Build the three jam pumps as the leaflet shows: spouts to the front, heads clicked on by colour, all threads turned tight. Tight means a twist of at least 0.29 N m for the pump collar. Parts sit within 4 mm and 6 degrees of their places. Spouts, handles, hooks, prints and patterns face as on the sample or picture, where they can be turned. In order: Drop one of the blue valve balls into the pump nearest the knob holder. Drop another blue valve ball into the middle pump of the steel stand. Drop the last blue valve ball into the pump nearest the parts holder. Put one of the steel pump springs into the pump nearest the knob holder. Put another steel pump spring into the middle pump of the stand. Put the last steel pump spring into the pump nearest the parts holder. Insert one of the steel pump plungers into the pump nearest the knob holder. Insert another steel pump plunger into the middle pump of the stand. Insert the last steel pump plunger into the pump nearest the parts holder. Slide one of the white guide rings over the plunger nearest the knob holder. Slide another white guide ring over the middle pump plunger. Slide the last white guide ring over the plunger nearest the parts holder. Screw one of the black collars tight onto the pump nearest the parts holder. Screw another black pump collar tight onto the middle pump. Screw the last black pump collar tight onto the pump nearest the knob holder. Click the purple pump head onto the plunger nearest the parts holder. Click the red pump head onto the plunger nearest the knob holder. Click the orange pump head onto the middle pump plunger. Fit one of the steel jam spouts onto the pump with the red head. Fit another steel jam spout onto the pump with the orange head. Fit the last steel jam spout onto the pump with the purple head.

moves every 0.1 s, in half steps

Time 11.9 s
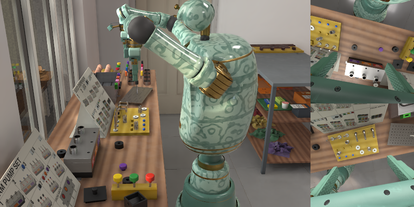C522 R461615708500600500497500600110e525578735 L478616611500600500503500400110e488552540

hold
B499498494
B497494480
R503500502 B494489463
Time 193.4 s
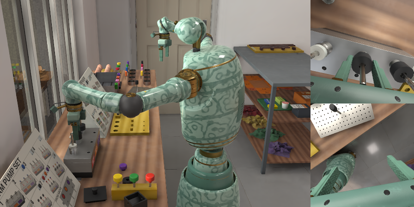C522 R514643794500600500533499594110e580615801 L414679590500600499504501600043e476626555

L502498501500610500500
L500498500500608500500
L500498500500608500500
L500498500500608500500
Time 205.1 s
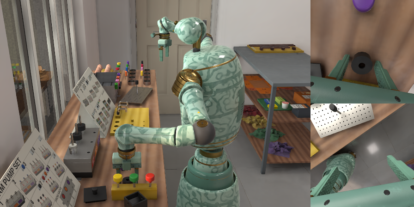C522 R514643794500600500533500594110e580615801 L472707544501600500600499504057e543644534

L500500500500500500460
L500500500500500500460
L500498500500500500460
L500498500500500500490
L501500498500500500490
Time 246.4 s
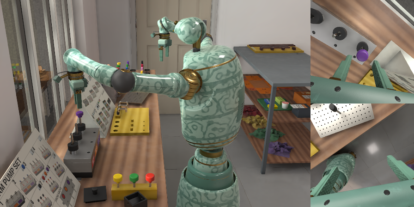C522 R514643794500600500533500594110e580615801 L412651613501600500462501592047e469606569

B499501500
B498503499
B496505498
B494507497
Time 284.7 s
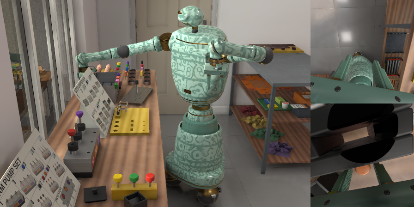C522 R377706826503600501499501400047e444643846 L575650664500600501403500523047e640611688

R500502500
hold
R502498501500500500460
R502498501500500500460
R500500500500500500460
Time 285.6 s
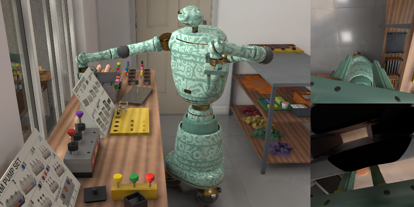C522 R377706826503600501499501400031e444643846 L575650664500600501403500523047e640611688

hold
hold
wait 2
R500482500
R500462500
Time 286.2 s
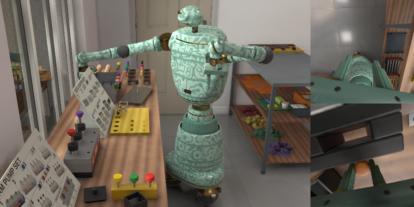C522 R377703826503600501499501400031e444643847 L575650664501600501403500523047e640611688

R502434501
R503412500500498500500
R508406493500492500500
R516412482500484500500e495466514
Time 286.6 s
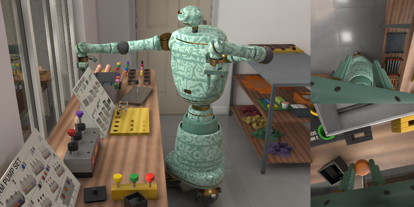C522 R378685824502600501504501400031e443637851 L575650664500600501403500523047e640611688

R528418466500478500500e494470511
R540422450498474499500e498476506
R548430439498474499500
R553438432498474499500
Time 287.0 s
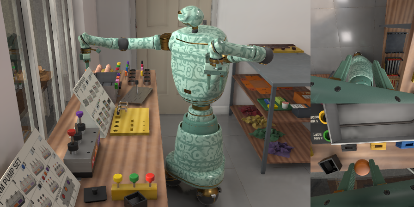C522 R386669813501600501522501403031e443632853 L575650664500600501403500523047e640611688

R555446426498472499500
R558452421498472499500
R561458421501474498500
R561462421501474498500
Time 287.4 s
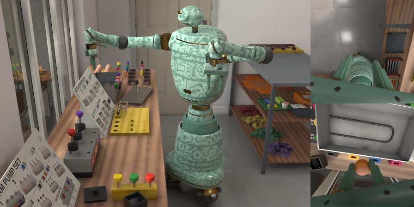C522 R397659798501600501540501408031e442628848 L575650664501600501403500523047e640611688

R561464418498474499500
R561468418498474499500e500470460
R562472419500474500500e501468456
R562474419499474502500e503468452
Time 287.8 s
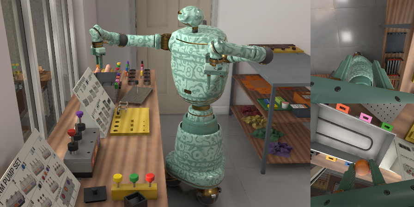C522 R412652777501600502559501419031e442622839 L575650664501600501403500523047e640611688

R561476418497474500500
R562476417498474499500
R562482417500474500500
R562484417500476500500
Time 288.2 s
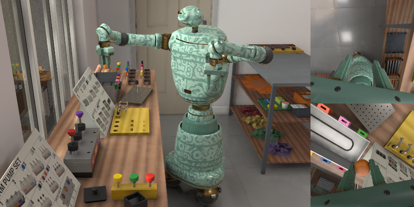C522 R425647758500600501574501433031e444617825 L575650664501600501403500523047e640611688

R562486419499482502500
R564486418499490502500
R564490418
R564492418
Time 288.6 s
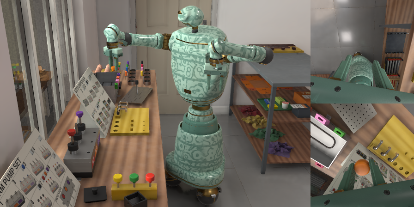C522 R439645740500600502578501438031e450614808 L575650664501600501403500523047e640611688

R561494418
R556496425
R543496445
R528498466
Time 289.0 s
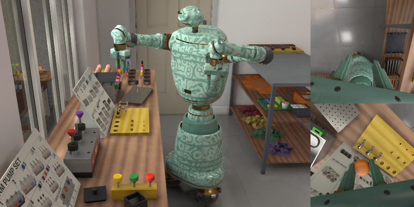C522 R449644726500600502578501438031e460611793 L575650664500600501403500523047e640611688

R512500484
hold
hold
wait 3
R500496503
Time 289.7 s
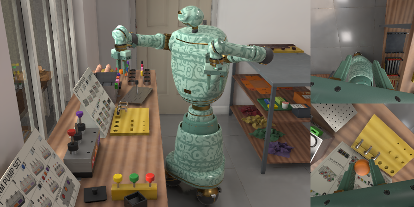C522 R450644724500600501578501438031e461611791 L575650664500600501403500523047e640611688

hold
hold
hold
hold
B501503498
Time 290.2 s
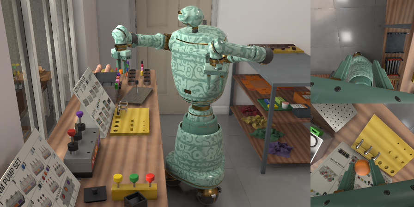C522 R450644724500600501578501438031e461611791 L575650664500600501403500523047e640611688

B503507496
B504510495
B505513494
B507516492
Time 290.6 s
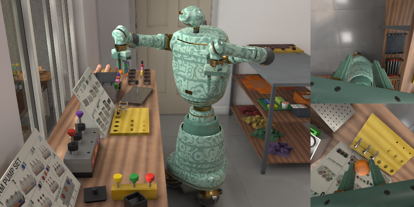C522 R451644722500600501577501437031e463611789 L574650660501600501403500524047e640611683

B508519489
B509523488
B511526486
B512528485
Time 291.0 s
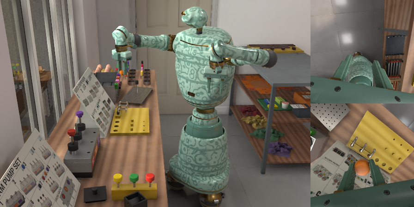C522 R452644716500600501574501433031e466611783 L573650649500600501404500529047e640611671

B513531484
B515534482
B516537480
B517540479
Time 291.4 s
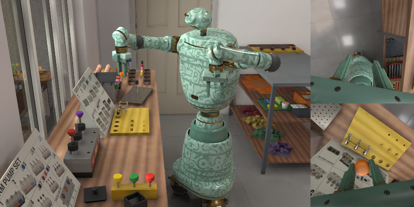C522 R453644708500600501571501429031e471611775 L569650634501600501406500534047e638611653

B518542478
B519544476
B520546475
B521548474
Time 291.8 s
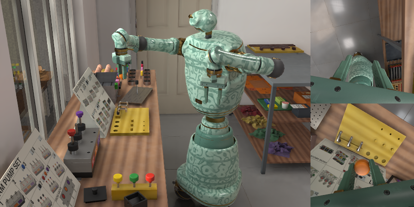C522 R454644698500600501565501424031e476611763 L564650615501600501409500541047e634611630

B521550474
B522551473
B523553472
B524555470
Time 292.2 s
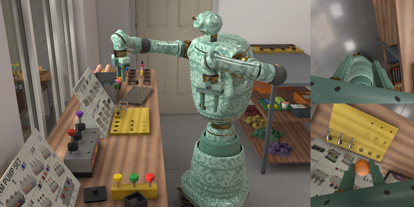C522 R453644685500600501558501419031e481611749 L557650594501600500413500549047e628611603

B524555470
B525556470
B525557470
B526558469
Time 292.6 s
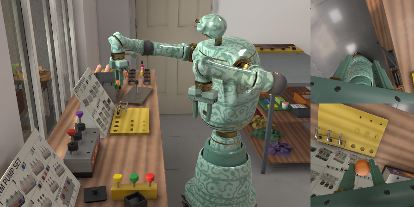C522 R452644672500600501550501414031e486611733 L546650572501600500418500557047e618611574

B526559468
B526559468
B526559468
B526559469
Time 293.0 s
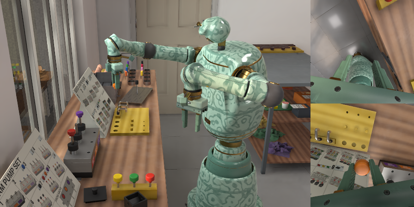C522 R449644660500600501543501410031e489611716 L534650552501600500423500564047e604611545

B526559469
B525558469
B525558469
B525557469
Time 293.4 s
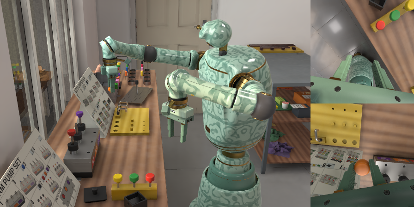C522 R445644646500600501533501405031e490611699 L518650529501600500430500572047e588611517

B524555470
B524554471
B523553472
B523552472
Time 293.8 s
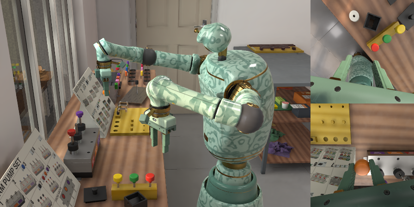C522 R440644634500600501524501403031e490611683 L502650511501600500437500578047e571611493

B522550473
B521548475
B520547475
B519544476
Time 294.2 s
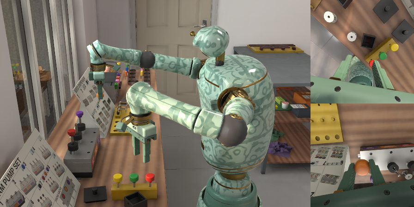C522 R435644624500600501516501401031e488611669 L487650497501600500443500582047e554611473

B518542478
B517540479
B516537480
B514534482
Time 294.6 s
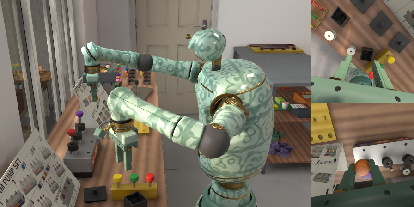C522 R430644617501600501510501400031e486611657 L474650486501600500449500586047e538611457

B513532483
B512529485
B511526486
B510523488
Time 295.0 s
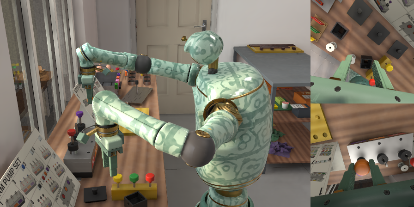C522 R426644611501600501505501400031e484611649 L464651479501600500453500588047e527611447

B508520489
B507516491
B506513493
B504510495
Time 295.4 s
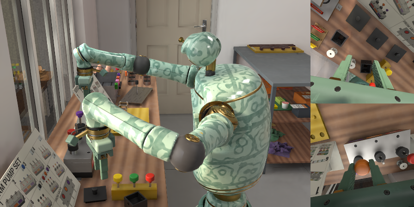C522 R424644609501600501503501400031e483611644 L458650475501600500455500589047e520611441

B503507496
B502504498
hold
hold
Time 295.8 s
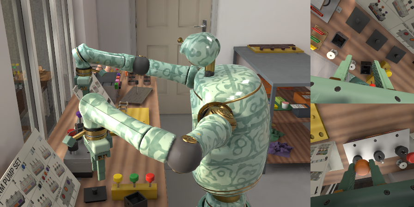C522 R424644608501600501502501400031e482611643 L457650474501600500456500590047e518611439

hold
B501500500
B505501501
B511501503
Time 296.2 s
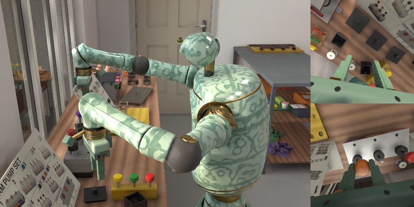C522 R422644608500600501502501400031e481611643 L456650474501600500455500589047e517611439

B515501504
B516502504
B515502504
B512501504
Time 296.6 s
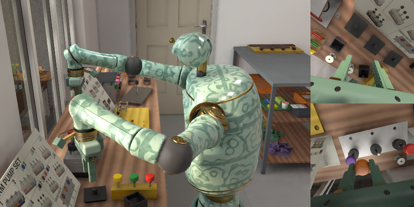C522 R415644605501600501504501400031e474611641 L450651472501600500454500589047e512611438

B508500502
hold
hold
hold
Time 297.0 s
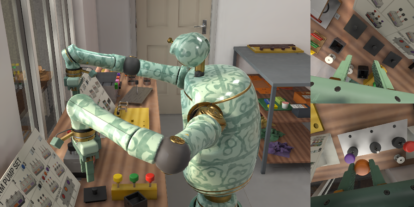C522 R413644605501600501504501400031e471611641 L449650472501600500454500589047e510611438

hold
hold
hold
hold
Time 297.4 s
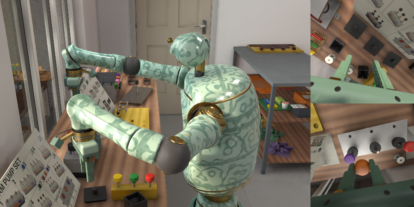C522 R413644605501600501504501400031e471611641 L449650472501600500454500589047e510611438

R501504488
R501510476
R499516457500502497500
R498520446500504497500
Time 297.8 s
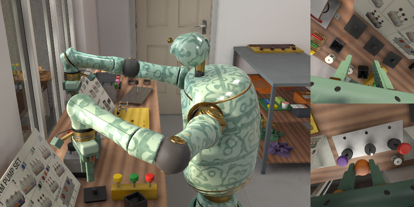C522 R413647598502600501503500400031e471612636 L449650472501600500454500589047e510611438

R499518452
R500512470500502500500
R501504486
R501500496
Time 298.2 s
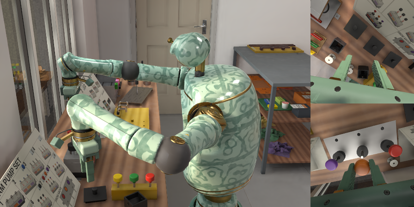C522 R413650592503600501501501400031e470613629 L449650472501600500454500589047e510611438

hold
hold
R502508501
R502520501
R500534503
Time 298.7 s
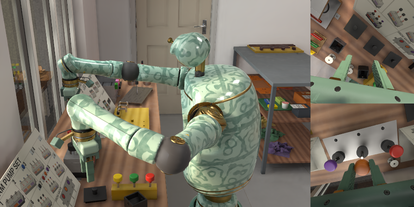C522 R413651592502600501501501400031e470615630 L449650472501600500454500589047e510611438

R500542503
R502536501
R500522500500502500500
R500512500500514500500
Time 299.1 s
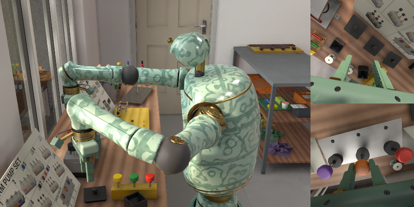C522 R413660593503600501501501400031e469620632 L449650472501600500454500589047e510611438

R502506501500528500500
R502504501500536500500
R502504501500536500500
R501510498500536500500
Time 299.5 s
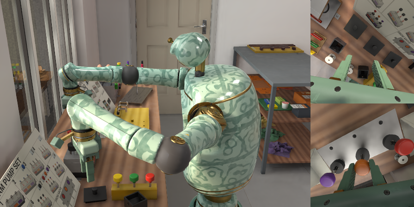C522 R413661593503600500477501403031e470620632 L449650472501600500454500589047e510611438

R500516500500534500500
R500520500500520500500
R500528500
R500536500
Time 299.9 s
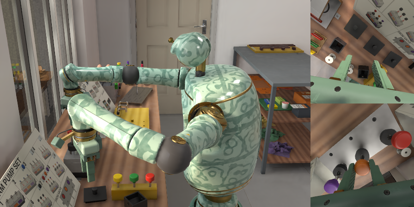C522 R413662592502600499461500408031e470620633 L449650472501600500454500589047e510611438

R499542502
R499542502
R499536502
R499520502
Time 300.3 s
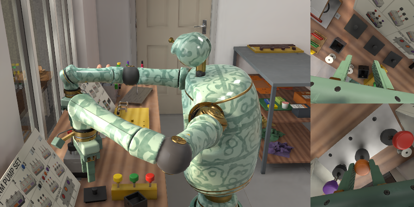C522 R413663592501600499461500408031e470621633 L450650472501600500454500589047e510611438

R499508502
R500504500
R502504501
hold
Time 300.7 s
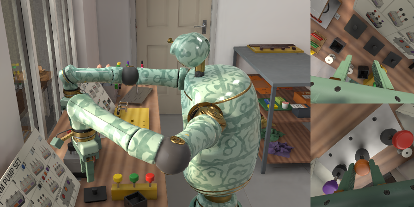C522 R413663592502600499461500408031e469620633 L449650472501600500454500589047e510611438

hold
R500504500501500498516
hold
R502504501
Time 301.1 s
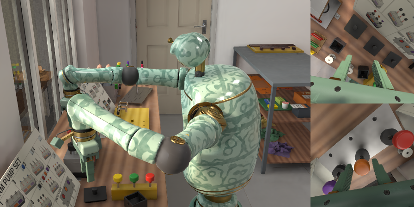C522 R413663592503600500461501408047e469621633 L449650472501600500454500589047e510611438

hold
R502496501
R500482500
R502468501
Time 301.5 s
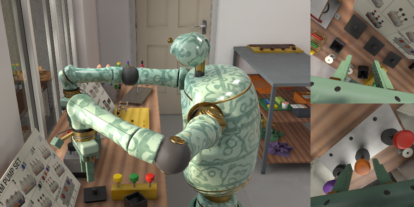C522 R412662593503600500461501408047e470620633 L449650472501600500454500589047e510611438

R504458508500498500500
R507456520499496502480
R515464546500494503500
R525478573502492501500
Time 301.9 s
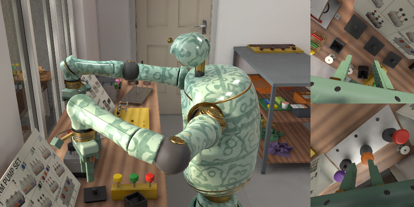C522 R414653598502600500464501407027e470615638 L449650472501600500454500589047e510611438

R529492591499490502500
R533502599499490502500
R535512601500490500500
R535518601500490500500
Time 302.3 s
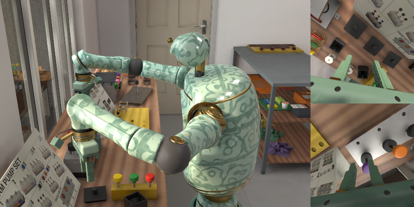C522 R421653618500600500471500404027e476618660 L449650472501600500454500589047e510611438

R533522599502490501500
R533524599502490501500
R533526599499488502500
R532530598499488502500
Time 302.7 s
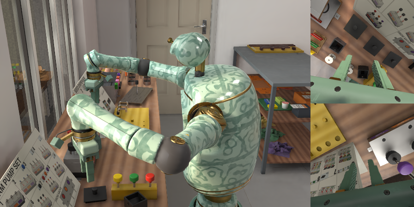C522 R428658640498600500479499402027e487624679 L449650472501600500454500589047e510611438

R533530597502490501500
R533532597502490501500
R531532595502490501500
R531534595502490501500
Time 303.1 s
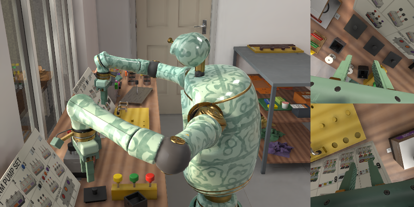C522 R436666662497600500487500401027e500630691 L449650472501600500454500589047e510611438

R531536593500490503500
R531538593500490503500
R531538593500490503500e559508531
R531540593502490504500
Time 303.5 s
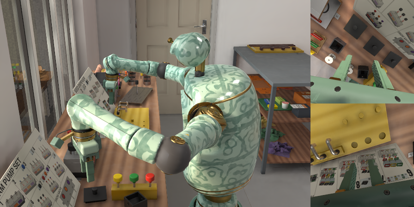C522 R443674683495600500495500400027e514634699 L449650472501600500454500589047e510611438

R529544589502490504500
R526544582502492501500
R519538559502494501500
R512528534502496501500
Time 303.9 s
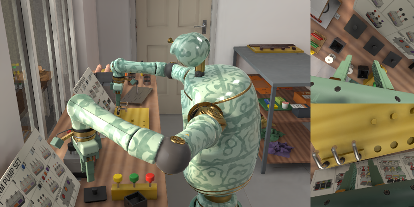C522 R448683700494600500501500400027e523635703 L449650472501600500454500589047e510611438

R505512514
R502502504
hold
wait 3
R500498497
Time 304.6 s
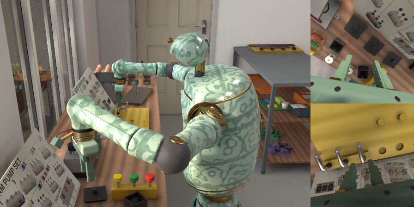C522 R449685702494600501502501400027e524636703 L449650472501600500454500589047e510611438

hold
R501500498
hold
hold
hold
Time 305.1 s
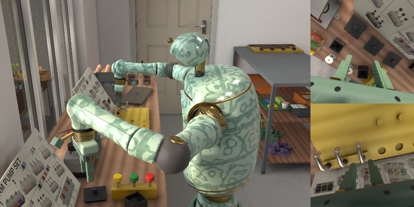C522 R449685701494600501502501400027e524636703 L449650472501600500454500589047e510611438

R500508500
R500518500
R499528502
R499534502
